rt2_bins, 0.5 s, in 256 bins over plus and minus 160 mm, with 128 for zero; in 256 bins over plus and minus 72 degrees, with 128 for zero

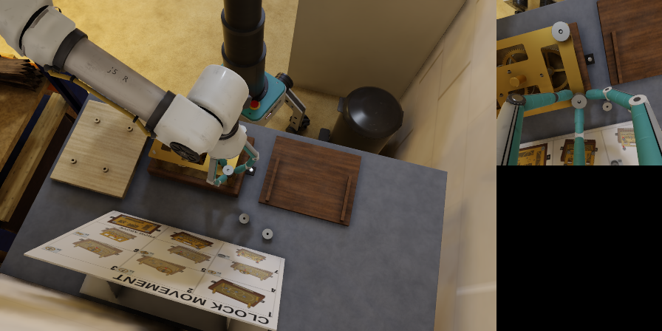R 347 -499 88, 1 0 -100, 93 -37 1, 24, tips 0 -19 199, 16 9 199, -16 9 199. Base. Camera 573 -717 872, -23 30 -93, 79 61 0

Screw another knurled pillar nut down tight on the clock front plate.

0 128 128 129 128 128 141 247 128 133 127 122 124 126 135 124 126 128 128 128
